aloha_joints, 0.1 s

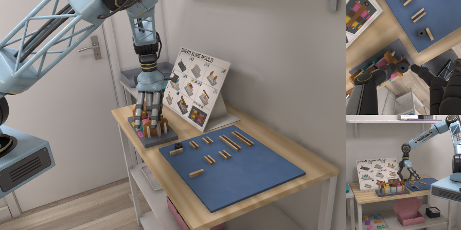R joints 60 54 68 116 -63 58 -160, 632 -102 128, 1 0 -100, -93 -37 -1, 38, tips 0 -32 176, 30 125 157, 0 29 178, -30 124 157. Torso joints 495. Camera -215 -858 633, 71 57 -42, 58 -81 -11
[1.043, 0.951, 1.189, 2.029, -1.105, 1.010, -2.791, 0.25, 0.000, -0.032, 0.176, 0.030, 0.125, 0.157, 0.000, 0.029, 0.178, -0.030, 0.124, 0.157, 0.495]

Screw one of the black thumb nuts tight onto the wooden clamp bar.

[1.042, 0.952, 1.190, 2.029, -1.106, 1.010, -2.806, 0.25, 0.000, -0.032, 0.176, 0.030, 0.125, 0.157, 0.000, 0.029, 0.178, -0.030, 0.125, 0.157, 0.495]
